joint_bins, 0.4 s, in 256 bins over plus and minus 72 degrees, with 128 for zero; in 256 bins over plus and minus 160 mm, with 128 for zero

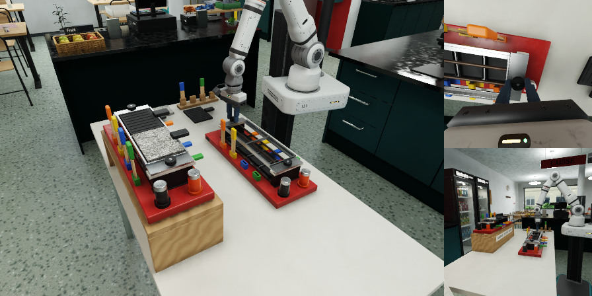R joints 75 28 130 1 22 166, 163 -380 122, 0 0 -100, -88 -47 0, 29. Torso joints 611. Base. Camera 1233 -729 719, -80 22 -56, 27 96 0

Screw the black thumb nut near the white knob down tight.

128 128 128 128 128 98 102 128 128 128 128
